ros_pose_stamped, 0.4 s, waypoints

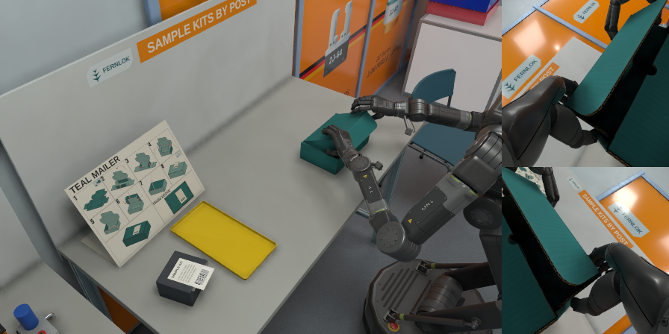R 531 -109 128, 79 19 -59, 41 56 72, 56, tips 15 11 125, 22 82 126, 4 82 125, -12 83 122, -28 86 110. L 533 105 120, 79 -19 -58, -39 57 -72, 52, tips 15 -14 124, 21 -81 125, 4 -79 125, -13 -80 122, -27 -82 109. Base. Camera -64 1257 1125, 49 -57 -66, -77 -64 -2
right_pose: {position: {x: 0.5314, y: -0.1089, z: 0.1284}, orientation: {x: 0.376, y: 0.808, z: 0.281, w: 0.356}}
right_gripper: {position: 0.0563}
right_thumb: {thumb_x: 0.0149, thumb_y: 0.0107, thumb_z: 0.1245}
right_index: {index_x: 0.0218, index_y: 0.0816, index_z: 0.1255}
right_middle: {middle_x: 0.0039, middle_y: 0.0824, middle_z: 0.1252}
right_ring: {ring_x: -0.0123, ring_y: 0.0830, ring_z: 0.1219}
right_little: {little_x: -0.0279, little_y: 0.0863, little_z: 0.1097}
left_pose: {position: {x: 0.5328, y: 0.1045, z: 0.1205}, orientation: {x: -0.369, y: 0.808, z: -0.283, w: 0.360}}
left_gripper: {position: 0.0515}
left_thumb: {thumb_x: 0.0150, thumb_y: -0.0135, thumb_z: 0.1243}
left_index: {index_x: 0.0213, index_y: -0.0807, index_z: 0.1254}
left_middle: {middle_x: 0.0039, middle_y: -0.0794, middle_z: 0.1255}
left_ring: {ring_x: -0.0128, ring_y: -0.0801, ring_z: 0.1217}
left_little: {little_x: -0.0272, little_y: -0.0822, little_z: 0.1089}
base: {forward: 0.0000, left: 0.0000, turn_left: 0.000}

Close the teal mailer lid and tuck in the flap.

right_pose: {position: {x: 0.5154, y: -0.1126, z: 0.1872}, orientation: {x: 0.432, y: 0.830, z: 0.194, w: 0.296}}
right_gripper: {position: 0.0668}
right_thumb: {thumb_x: 0.0155, thumb_y: 0.0060, thumb_z: 0.1245}
right_index: {index_x: 0.0214, index_y: 0.0873, index_z: 0.1255}
right_middle: {middle_x: 0.0040, middle_y: 0.0862, middle_z: 0.1252}
right_ring: {ring_x: -0.0122, ring_y: 0.0868, ring_z: 0.1218}
right_little: {little_x: -0.0277, little_y: 0.0889, little_z: 0.1095}
left_pose: {position: {x: 0.5331, y: 0.1093, z: 0.1206}, orientation: {x: -0.374, y: 0.809, z: -0.275, w: 0.360}}
left_gripper: {position: 0.0491}
left_thumb: {thumb_x: 0.0169, thumb_y: -0.0142, thumb_z: 0.1244}
left_index: {index_x: 0.0218, index_y: -0.0783, index_z: 0.1253}
left_middle: {middle_x: 0.0039, middle_y: -0.0796, middle_z: 0.1255}
left_ring: {ring_x: -0.0128, ring_y: -0.0799, ring_z: 0.1217}
left_little: {little_x: -0.0273, little_y: -0.0822, little_z: 0.1089}
base: {forward: -0.0001, left: -0.0001, turn_left: 0.000}
